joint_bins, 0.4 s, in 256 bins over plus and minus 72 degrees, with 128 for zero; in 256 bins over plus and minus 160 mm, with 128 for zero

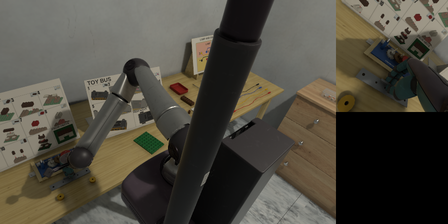R joints 10 83 50 114 40 -67 -54, 448 215 781, 0 0 -100, 100 0 0, 4, tips 15 35 124, 24 55 125, 6 54 125, -10 43 56, -22 42 51. Torso joints 754. Base. Camera -186 386 1621, 53 -59 -61, -65 -74 14

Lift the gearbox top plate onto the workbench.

128 128 128 128 128 128 128 68 128 121 128 128 137 128 128 137 128 128 126 133 127 128 131 128 128 128 128
